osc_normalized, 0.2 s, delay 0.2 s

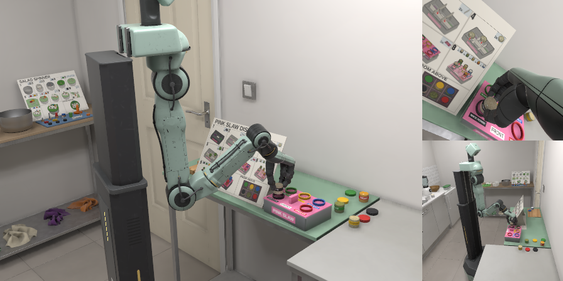R 483 -29 117, 0 0 -100, 97 22 0, 31, tips 20 30 148, 30 80 150, 8 80 150, -13 52 67. Base. Camera -447 -1449 891, 39 86 -33, 90 -43 -4

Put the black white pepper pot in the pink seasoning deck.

[0.007, -0.007, -0.047, -0.014, -0.003, -0.001, 0.72, 0.000, 0.000, 0.000, 0.000, 0.000, 0.000, 0.000, 0.000, 0.000, 0.000, 0.000, 0.000, 0.000, 0.000, 0.000]
